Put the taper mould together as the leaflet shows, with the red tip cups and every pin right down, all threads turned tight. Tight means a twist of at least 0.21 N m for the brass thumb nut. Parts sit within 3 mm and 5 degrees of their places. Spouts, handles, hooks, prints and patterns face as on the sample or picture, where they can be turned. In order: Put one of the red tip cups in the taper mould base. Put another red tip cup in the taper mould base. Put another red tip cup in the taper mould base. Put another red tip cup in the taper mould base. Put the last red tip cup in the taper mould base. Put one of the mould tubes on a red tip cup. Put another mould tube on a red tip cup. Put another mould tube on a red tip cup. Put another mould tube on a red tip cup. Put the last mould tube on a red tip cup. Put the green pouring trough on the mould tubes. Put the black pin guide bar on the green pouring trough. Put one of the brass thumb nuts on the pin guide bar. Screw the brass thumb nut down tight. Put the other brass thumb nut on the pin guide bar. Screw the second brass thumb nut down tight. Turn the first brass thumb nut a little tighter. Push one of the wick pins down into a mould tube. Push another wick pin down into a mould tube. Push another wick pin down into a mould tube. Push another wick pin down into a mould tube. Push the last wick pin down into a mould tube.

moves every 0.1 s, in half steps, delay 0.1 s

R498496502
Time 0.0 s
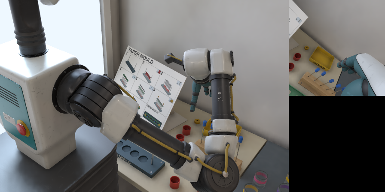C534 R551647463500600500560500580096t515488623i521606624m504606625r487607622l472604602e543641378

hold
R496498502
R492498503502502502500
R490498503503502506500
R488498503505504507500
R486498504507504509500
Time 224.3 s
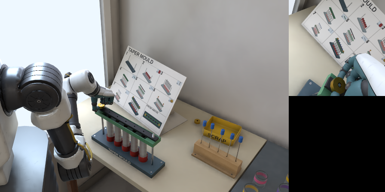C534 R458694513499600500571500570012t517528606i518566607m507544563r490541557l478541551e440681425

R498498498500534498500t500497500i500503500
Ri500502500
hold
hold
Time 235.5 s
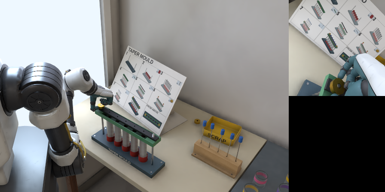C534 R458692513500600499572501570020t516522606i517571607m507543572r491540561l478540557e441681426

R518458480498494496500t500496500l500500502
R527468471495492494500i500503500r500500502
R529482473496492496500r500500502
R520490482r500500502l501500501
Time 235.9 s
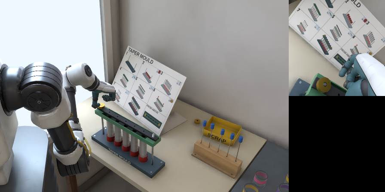C534 R463686509502600498569500573026t516519606i516576607m507543574r490540564l478540558e447681425

Rr500500502
R500496498500498498500
R496496500
hold
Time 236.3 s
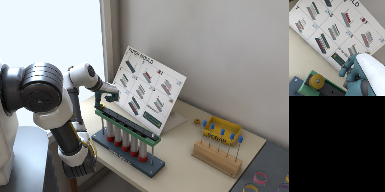C534 R464685508503600497568500574026t516518606i517576607m507543574r490540566l479539559e450680424

hold
B500496500
B499489500
B498480500
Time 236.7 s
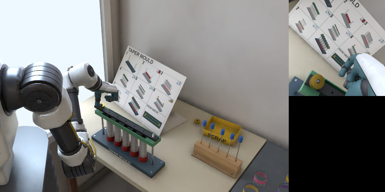C534 R465685508504600497568500574026t516518606i517576607m507543574r490540566l479539559e452680424

B497471500
B496465500
B495459500
B495455500
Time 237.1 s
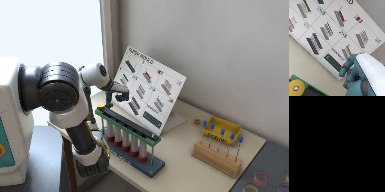C534 R480686509503600497568500574026t516518606i517576607m507543574r490540566l479539559e466680425

B495453500
B495452500
B495453500
B495454500
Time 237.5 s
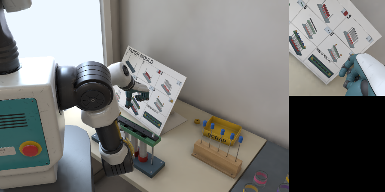C534 R500685510503600497568500574026t516518606i517576607m507543574r490540566l479540559e485680426

B496459500
B496464500
B497470500
B497477500
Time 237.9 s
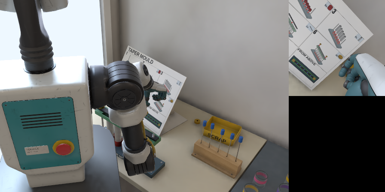C534 R516686511503600497568500574026t516518606i517576607m507543574r490540566l479540559e500681427

B498485500
hold
hold
hold
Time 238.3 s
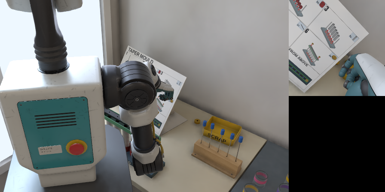C534 R519685511503600497568500574026t516518606i517576607m507543574r490540566l479540559e503681427

hold
hold
hold
hold
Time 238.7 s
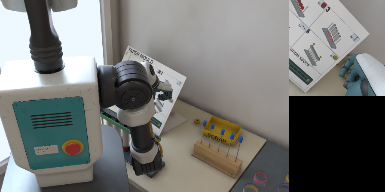C534 R519685511503600497568500574026t516518606i517576607m507543574r490540566l479540559e504680427

hold
hold
R506494499500494500500
R522496500500488500500
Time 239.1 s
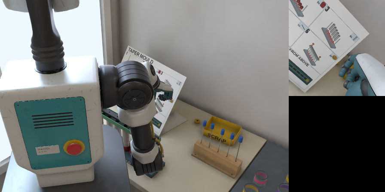C534 R519685511503600497567500574026t516518606i517576607m507543574r490540566l479540559e505680427

R550516500500480500500
R571542502500476502500
R585560502500472502500
R587564504502470504500
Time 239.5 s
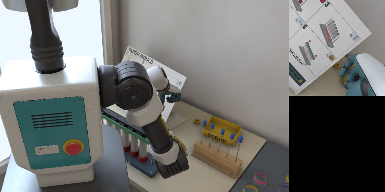C534 R531692512503600497555500583026t516518606i517576607m507543574r490540566l479540559e532672419

R584566513502470502500
R579564523502470502500
R575566538502470502500
R572566546502470502500
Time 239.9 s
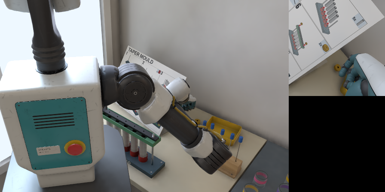C534 R547705516502600498537501593026t516518606i517576607m507543574r490540566l479540559e552657414

R569570557502470502500
R564568563502470502500
R560566570502470502500
R556560570502472502500
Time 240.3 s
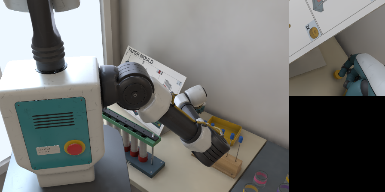C534 R560718527501600499518501598026t516518606i517576607m507543574r490540566l479540559e549660424

R548552565502474500500
R537542558502478500500
R525530545502482500500
R516520530502488500500
